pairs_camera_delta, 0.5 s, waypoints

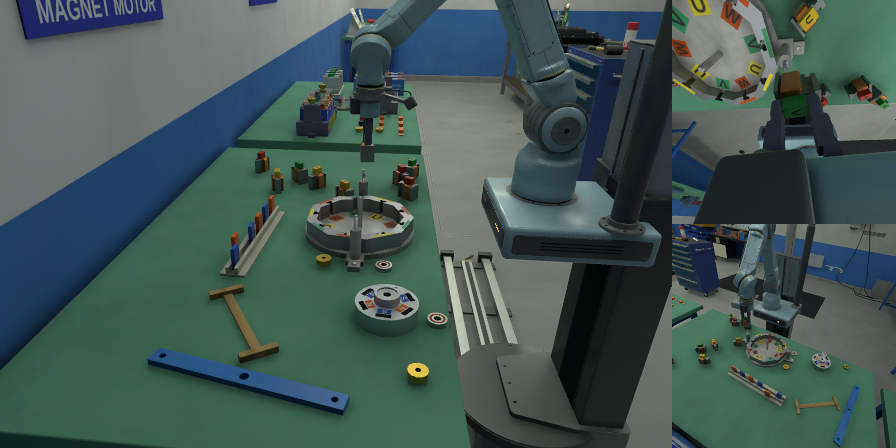R 73 -196 1162, -1 90 43, -6 -43 90, 23. Base. Camera 498, 1 -90 -43

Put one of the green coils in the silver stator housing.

position x=-22 y=+52 z=-46 rotation rx=+0.0 ry=-0.5 rz=-0.2 grip=-23
